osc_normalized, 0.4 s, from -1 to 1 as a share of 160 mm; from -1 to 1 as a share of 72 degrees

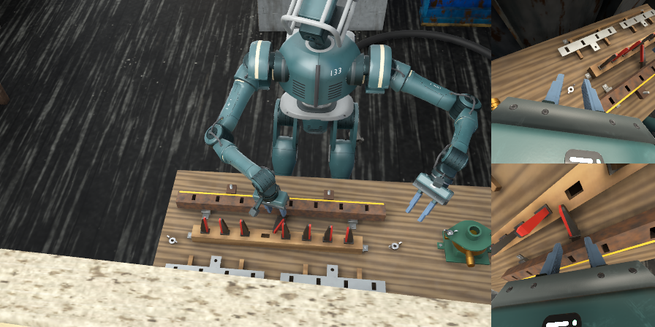R 519 -109 100, -10 17 -98, -29 -95 -14, 43. L 556 338 206, 54 -46 -70, -65 -76 0, 35. Base. Camera 1478 20 1589, -61 -14 -78, -14 99 -7

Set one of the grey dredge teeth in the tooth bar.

[0.000, 0.000, 0.000, 0.000, 0.000, 0.000, 0.22, 0.000, -0.001, -0.003, 0.000, 0.000, 0.000, 0.36, -0.001, 0.086, -0.001]
